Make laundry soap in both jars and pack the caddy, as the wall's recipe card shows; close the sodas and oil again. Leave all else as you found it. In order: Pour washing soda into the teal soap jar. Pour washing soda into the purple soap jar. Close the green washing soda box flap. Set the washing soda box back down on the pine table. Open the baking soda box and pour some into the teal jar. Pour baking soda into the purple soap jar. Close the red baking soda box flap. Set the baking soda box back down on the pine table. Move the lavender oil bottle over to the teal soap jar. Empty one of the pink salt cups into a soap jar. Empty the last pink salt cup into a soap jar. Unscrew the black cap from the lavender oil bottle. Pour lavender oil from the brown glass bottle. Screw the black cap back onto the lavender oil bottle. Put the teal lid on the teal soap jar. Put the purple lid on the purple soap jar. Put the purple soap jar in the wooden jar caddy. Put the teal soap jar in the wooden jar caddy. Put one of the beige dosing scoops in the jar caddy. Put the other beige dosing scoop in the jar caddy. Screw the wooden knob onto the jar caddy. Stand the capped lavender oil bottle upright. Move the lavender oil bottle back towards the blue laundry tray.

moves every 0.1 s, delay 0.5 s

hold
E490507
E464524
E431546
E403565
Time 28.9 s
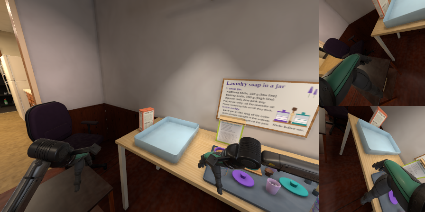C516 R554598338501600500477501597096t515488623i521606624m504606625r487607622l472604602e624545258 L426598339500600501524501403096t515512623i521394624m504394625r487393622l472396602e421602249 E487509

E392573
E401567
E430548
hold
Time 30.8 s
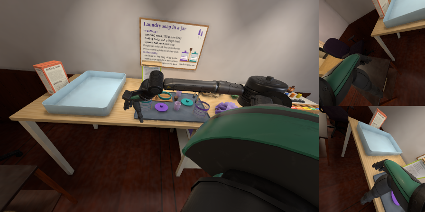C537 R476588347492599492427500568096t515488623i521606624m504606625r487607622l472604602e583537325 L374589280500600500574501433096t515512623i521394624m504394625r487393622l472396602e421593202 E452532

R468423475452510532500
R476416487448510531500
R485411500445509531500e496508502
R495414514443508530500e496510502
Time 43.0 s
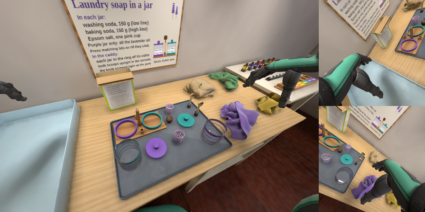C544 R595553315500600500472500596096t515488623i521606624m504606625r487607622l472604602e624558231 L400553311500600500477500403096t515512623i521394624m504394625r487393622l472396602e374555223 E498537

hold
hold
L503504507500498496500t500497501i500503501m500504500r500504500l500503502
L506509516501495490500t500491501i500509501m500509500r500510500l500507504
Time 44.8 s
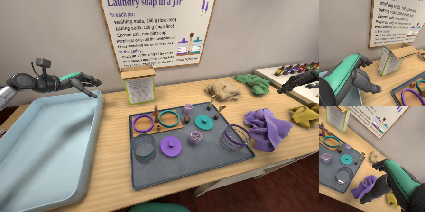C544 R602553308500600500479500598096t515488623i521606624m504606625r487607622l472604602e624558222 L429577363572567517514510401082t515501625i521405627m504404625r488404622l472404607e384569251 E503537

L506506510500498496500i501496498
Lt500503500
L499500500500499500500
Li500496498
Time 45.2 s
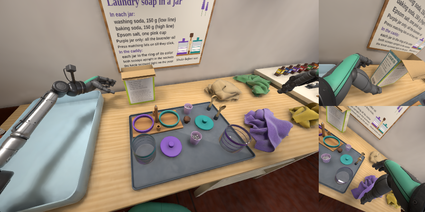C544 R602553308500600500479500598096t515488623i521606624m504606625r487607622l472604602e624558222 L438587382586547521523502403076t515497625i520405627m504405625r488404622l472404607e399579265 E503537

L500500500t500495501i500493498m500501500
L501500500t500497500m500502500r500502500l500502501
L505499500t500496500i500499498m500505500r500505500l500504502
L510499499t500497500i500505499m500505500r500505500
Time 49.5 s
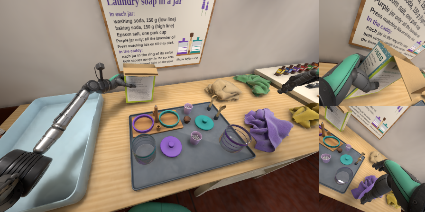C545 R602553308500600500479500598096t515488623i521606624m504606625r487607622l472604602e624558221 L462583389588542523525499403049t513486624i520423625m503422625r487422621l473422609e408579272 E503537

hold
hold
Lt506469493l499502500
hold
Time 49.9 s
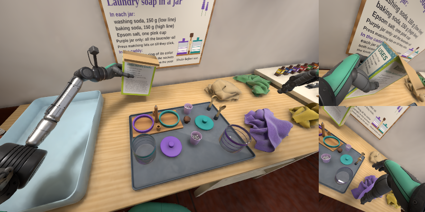C544 R602553308500600500479500598096t515488623i521606624m504606625r487607622l472604602e624558221 L462568389588542523526500403049t513486624i520423625m503422625r487422621l473422609e406575275 E503537

hold
L500497499
L500496498
Ll500502500
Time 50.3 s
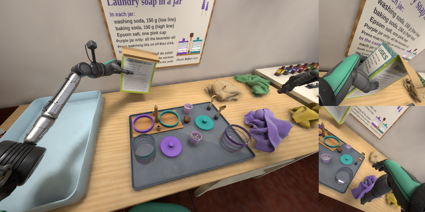C544 R602553308500600500479500598096t515488623i521606624m504606625r487607622l472604602e624558221 L462566389588542523525500403049t513486624i520423625m503422625r487422621l473422609e406575275 E503537

hold
hold
hold
hold
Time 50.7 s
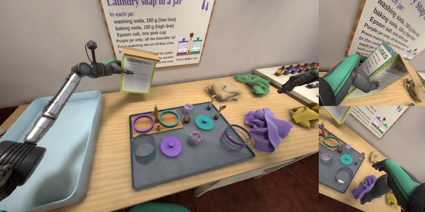C544 R602553308500600500479500598096t515488623i521606624m504606625r487607622l472604602e624558221 L462566389588542523525500403049t515486624i520423625m503423625r487423621l472423609e406575275 E503537

hold
hold
L500491499
L500482499
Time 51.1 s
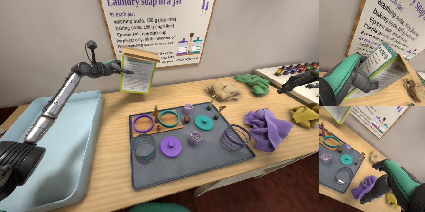C544 R602553308500600500479500598096t515488623i521606624m504606625r487607622l472604602e624558221 L462566389588542523525500403049t515486624i520423625m503423625r487423621l472423609e406575275 E503537

L500471499
L500466499
L500469499
L500479499e497490505
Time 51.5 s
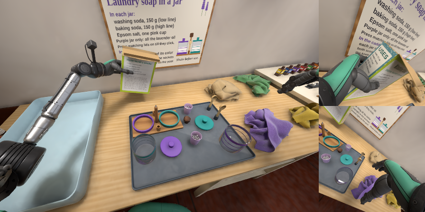C544 R602553308500600500479500598096t515488623i521606624m504606625r487607622l472604602e624558221 L462566389588542523525500403049t515486624i520423625m503423625r487423621l472423609e406574275 E503537

L499489499
hold
hold
L500497499
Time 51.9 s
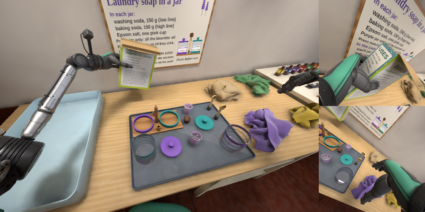C544 R602553308500600500479500598096t515488623i521606624m504606625r487607622l472604602e624558221 L462554389588542523526500403049t515486624i520423625m503423625r487423621l472423609e406570279 E503537

hold
B496496495
B489489487
B481481478
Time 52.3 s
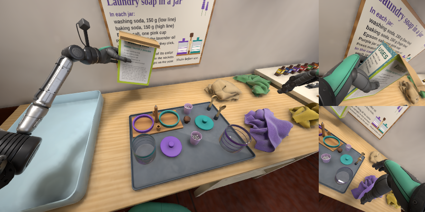C544 R602553308500600500479500598096t515488623i521606624m504606625r487607622l472604602e624558221 L462551389588542523525500403049t515486624i520423625m503423625r487423621l472423609e405568279 E503537

Lt504469493r500503500l501502500 B475474470
B470469464
B467467462
B467468461
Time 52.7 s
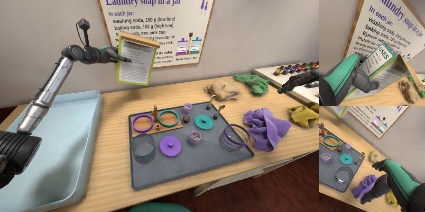C545 R602553307501600500479501598096t515488623i521606624m504606625r487607622l472604602e625558220 L462552389588542523525499403049t514486624i520423625m503423625r487423621l472423609e406568278 E503537

B469470463
L497498499500500499500 B472473467
B478478474
B485485482
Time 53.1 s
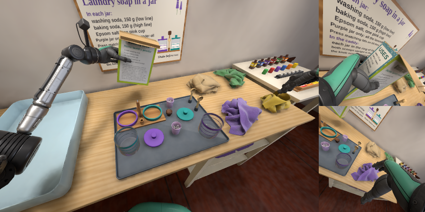C544 R602553308500600500480500598096t515488623i521606624m504606625r487607622l472604602e623558221 L462551389588542523525500403049t514486624i520423625m503423625r487423621l472423609e405568279 E503537

B493492491
hold
hold
hold
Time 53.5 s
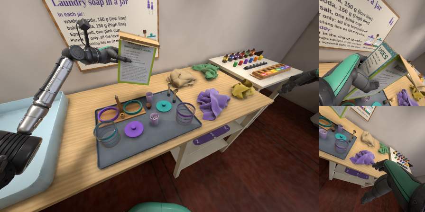C544 R602553308500600500479500598096t515488623i521606624m504606625r487607622l472604602e623558222 L462550389588542523525500403049t514486624i520423625m503423625r487423621l472423609e404569280 E503537

hold
hold
hold
hold
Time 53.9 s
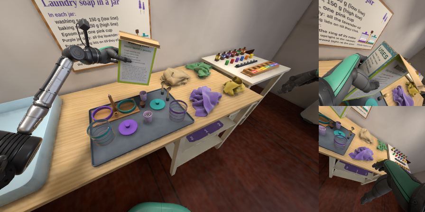C545 R602553308500600500479500598096t515488623i521606624m504606625r487607622l472604602e624558221 L462551389588542523525500403049t514486624i520423625m503423625r487423621l473423609e405569279 E503537

hold
hold
L499498497502503502500
L498499494505508504500
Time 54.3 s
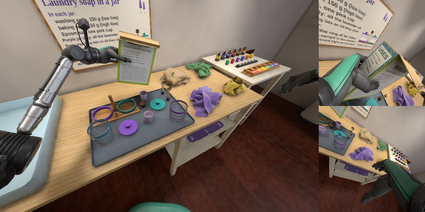C544 R602553308500600500479500598096t515488623i521606624m504606625r487607622l472604602e624558222 L462550389588542523525500403049t514486624i520423625m503423625r487423621l473423609e405569280 E503537

L496500492510514507500
L494502490513519509500
L494502488515521511500m501508499l499502500
L494502487516522512500
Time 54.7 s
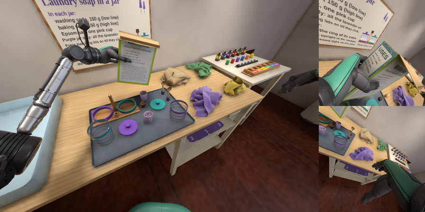C544 R602553308500600500479500598096t515488623i521606624m504606625r487607622l472604602e624558221 L462551388588543522524501403049t514486624i520423625m503423625r487423621l473423609e405568279 E503537

L495502486516523513500
L496502486516524513500
L496501487516524513500
L495502487516523512500
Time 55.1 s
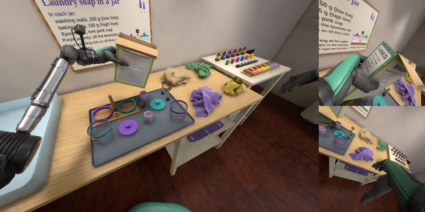C544 R602553308500600500479500598096t515488623i521606624m504606625r487607622l472604602e624558221 L460553384585552508497520402049t515486624i520423625m503423625r487423621l472424609e405568280 E503537

L495502486516523512500t501468493i501517497r500503500l501502500
L495502485517523513500
L496502485517523513500
L496502485516523513500t499468492r500503500
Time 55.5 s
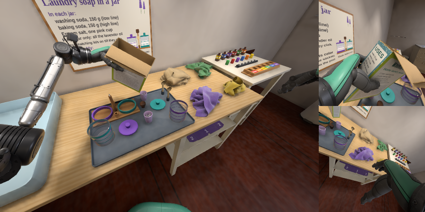C544 R602553308500600500479500598096t515488623i521606624m504606625r487607622l472604602e624558221 L457556378574567493459537417049t517486624i520423625m504423626r487424621l471425609e408564284 E503537

L496502485516523513500
L496502485517524512500
L496502485517524512500t498468492i500516497r500503499l501501500
L496502485516523513500
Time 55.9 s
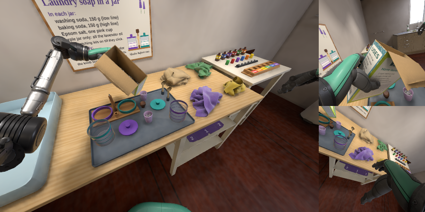C544 R602553308500600500479500598096t515488623i521606624m504606625r487607622l472604602e624558221 L455559372556582489427543447049t518487625i520423625m504424626r487425622l472426609e411558288 E503537

L496502484516523513500
L496503483517523512500t497468492i500515497
L496503484516523511500e492499495
L496503485515521511500e486495494
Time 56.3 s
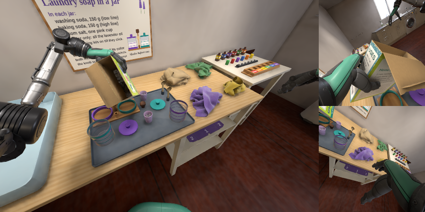C544 R602553308500600500479500598096t515488623i521606624m504606625r487607622l472604602e624558221 L452561366536593493407535486049t518487625i521423625m504424626r487425622l472426609e413553291 E503537

L497501489512516508500e487495494
L498499492508510505500e490496495
L500498496504505502500t496468493r501503500l501501500e495497497
L500497498e497499498
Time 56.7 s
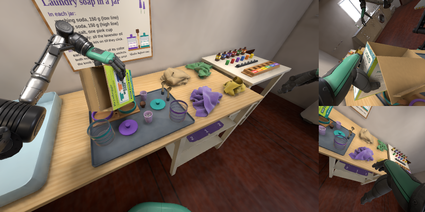C544 R602553308500600500479500598096t515488623i521606624m504606625r487607622l472604602e624558221 L450564360518598506405516525049t517488625i521424625m504424626r486425622l473425609e411552291 E503537

Le499500499
Ll500501500
L500497499502500499500
hold
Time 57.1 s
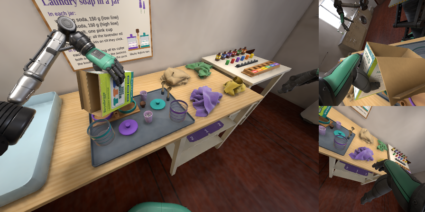C544 R602553308500600500480500598096t515488623i521606624m504606625r487607622l472604602e624558221 L449565357510598515410503543049t517488625i521424625m504424626r487424622l473425609e407550289 E503537

hold
hold
L500497499502499500500
hold
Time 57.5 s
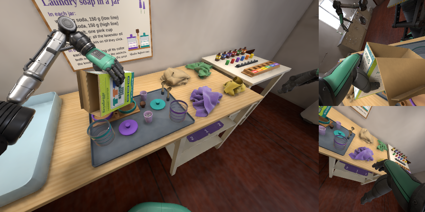C544 R602553308500600500479500598096t515488623i521606624m504606625r487607622l472604602e624558221 L449566357510598515410503543049t516488625i522424625m504424626r487424622l473424609e407550289 E503537

L500496499
hold
hold
hold
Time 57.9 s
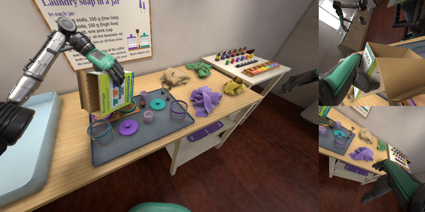C544 R602553308500600500479500598096t515488623i521606624m504606625r487607622l472604602e624558221 L448566357510598516409503542049t516488625i522424625m504424626r487424622l473424609e407550289 E503537

hold
hold
hold
hold
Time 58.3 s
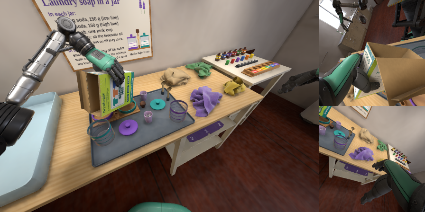C544 R602553308500600500479500598096t515488623i521606624m504606625r487607622l472604602e624558221 L448566357510598516409502542049t516488625i522424625m504424626r487424622l473424609e407550289 E503537

Lr501505499l500501500
hold
hold
L499496497504501498500
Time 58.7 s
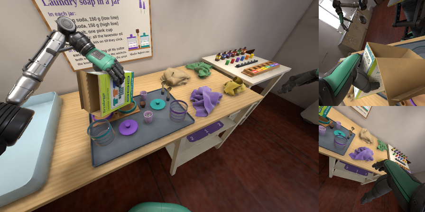C544 R602553308500600500479500598096t515488623i521606624m504606625r487607622l472604602e624558221 L448566357510598516409502542049t516488625i522424625m504424626r487424622l473424609e407550289 E503537

L498495493507501497500
L496494489511500496500
L495493485514500495500
L494492484515501493500
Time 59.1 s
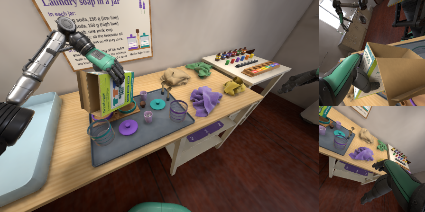C544 R602553308500600500479500598096t515488623i521606624m504606625r487607622l472604602e624558221 L448566357510598516409502542049t516488625i522424625m504424626r487424622l473424609e407550289 E503537

L495492484516501493500
L495493484516501493500
L494492483516501494500
L493490482516501493500
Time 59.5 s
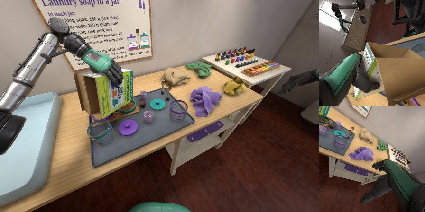C544 R602553308500600500479500598096t515488623i521606624m504606625r487607622l472604602e624558221 L447564354515594529410501543049t516488625i522424625m504424626r487424622l473424609e399555282 E503537

L493488481516501493500e477500464
L494489484514500494500e481497468
L495491488511500496500e487497476
L498493493e494498487
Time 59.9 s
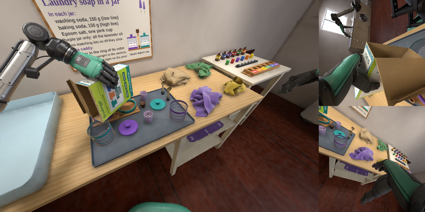C544 R602553308500600500479500598096t515488623i521606624m504606625r487607622l472604602e624558221 L445562348524584548410500544049t516487625i522424625m504424626r488424622l473424609e389559269 E503537

L500496497503500498500e498499495
hold
hold
hold
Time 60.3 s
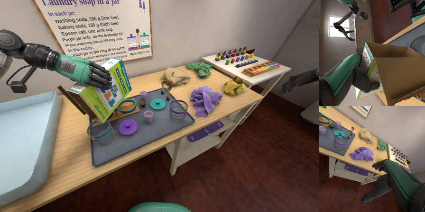C544 R602553308500600500479500598096t515488623i521606624m504606625r487607622l472604602e624558222 L443558342530572563411499545049t516487625i522423625m504424626r488424622l473424609e381558256 E503537

Lt495468492m500508497r500504499
hold
hold
hold
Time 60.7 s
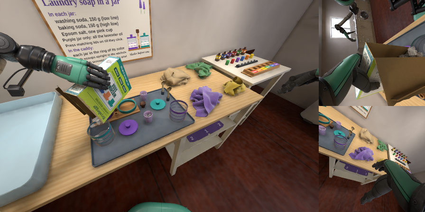C544 R602553308500600500479500598096t515488623i521606624m504606625r487607622l472604602e624558221 L443558341531571564411499545049t516487625i522423625m504424626r488424622l473424609e381558255 E503537

hold
hold
hold
hold
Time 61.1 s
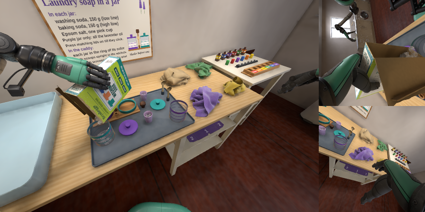C544 R602553308500600500479500598096t515488623i521606624m504606625r487607622l472604602e624558221 L443558341531571564411499545049t516487625i522423625m504424625r488424622l473424609e381558255 E503537

hold
hold
hold
hold
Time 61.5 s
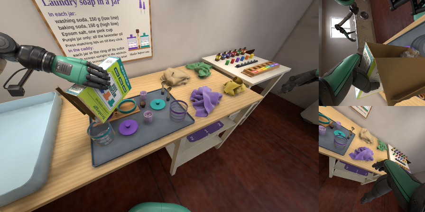C544 R602553308500600500479500598096t515488623i521606624m504606625r487607622l472604602e624558221 L443558341531571564411499545049t516487625i522423625m504424625r488424622l473424609e381558255 E503537

hold
hold
hold
hold
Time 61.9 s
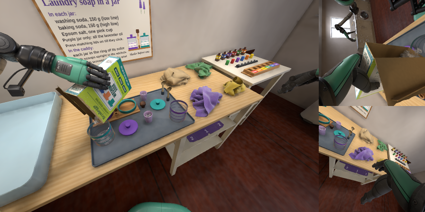C544 R602553308500600500479500598096t515488623i521606624m504606625r487607622l472604602e624558221 L443558341531571564411499545049t516487625i522423625m504424625r488424622l473424609e381558255 E503537

hold
L499497498504501500500
L498497497506501500500
L498497497505500500500
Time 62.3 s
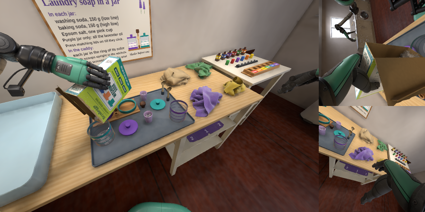C544 R602553308500600500479500598096t515488623i521606624m504606625r487607622l472604602e624558221 L443558341531571564411499545049t516487625i522423625m504424625r488424622l473424609e381558255 E503537

hold
Li498515498m501508498l501501500
hold
hold
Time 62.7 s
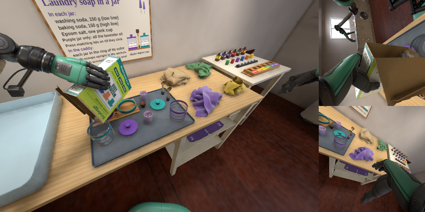C544 R602553308500600500479500598096t515488623i521606624m504606625r487607622l472604602e624558221 L442558341531569566411497546049t516487625i522423625m504424625r488424622l473424609e380559254 E503537

hold
hold
hold
L501498499
hold
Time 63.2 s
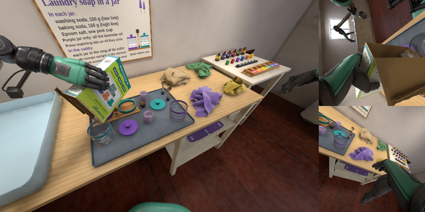C544 R602553308500600500479500598096t515488623i521606624m504606625r487607622l472604602e624558221 L442558341531568566411497545049t516487624i521423625m505423625r488424622l474424609e380558253 E503537

hold
hold
hold
L501497499
hold
hold
hold
L501497498
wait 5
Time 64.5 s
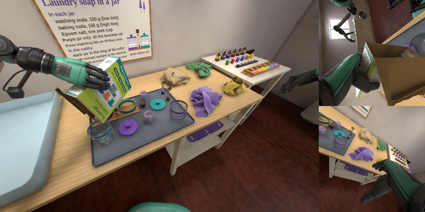C544 R602553308500600500479500598096t515488623i521606624m504606625r487607622l472604602e624558221 L442558341531568566411497545049t516487624i521423625m505423625r488424622l474424609e380558253 E503537

hold
L502497503
L505497511
L502498504
L493498483t494468492i500516497l499500500
L493497482
L503496507
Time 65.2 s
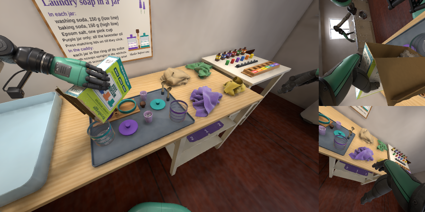C544 R602553308500600500479500598096t515488623i521606624m504606625r487607622l472604602e624558221 L443558341531568566411497545049t516487624i521423625m505423625r488424622l474424609e380559254 E503537

L506497514
L498498493
L495499486
L503496506t497469492i499515497m499509497l501502500
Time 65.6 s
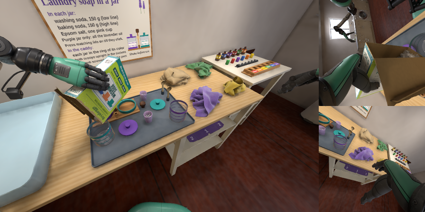C544 R602553308500600500479500598096t515488623i521606624m504606625r487607622l472604602e624558221 L442558339531568566411496545049t516487624i522423626m506423625r488424622l473424609e379558251 E503537

L505496511
L497498491
L493499482
L499496495
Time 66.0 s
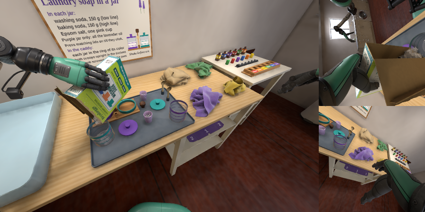C545 R602553308500600500479500598096t515488623i521606624m504606625r487607622l472604602e624558221 L442558339531568566411496545049t514487624i522423626m506423626r488423622l473423609e379557250 E503537

L503496507
L503498508
Lt498469493i499516497l500501500
hold
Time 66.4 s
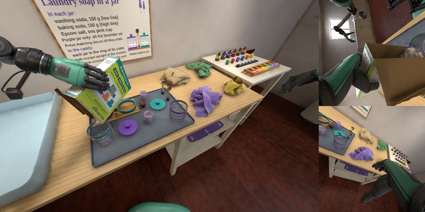C545 R602553308500600500479500598096t515488623i521606624m504606625r487607622l472604602e624558221 L441558338531568566411497545049t515487624i521423625m505423625r488424622l473424609e378557249 E503537

hold
hold
hold
hold
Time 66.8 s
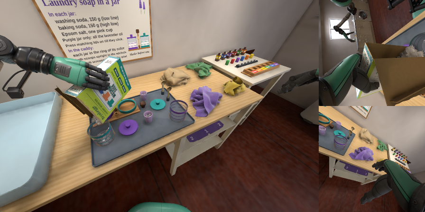C545 R602553308500600500479500598096t515488623i521606624m504606625r487607622l472604602e624558221 L442558341531568566411497545049t515487624i521423625m505423625r488424622l473424609e380558253 E503537

hold
L499497499
hold
hold
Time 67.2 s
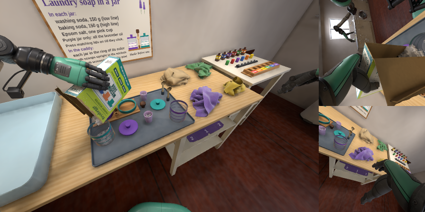C544 R602553308500600500479500598096t515488623i521606624m504606625r487607622l472604602e624558222 L442558341531568566411497545049t515487624i521423625m505423625r488424622l473424609e380558253 E503537

hold
hold
hold
hold
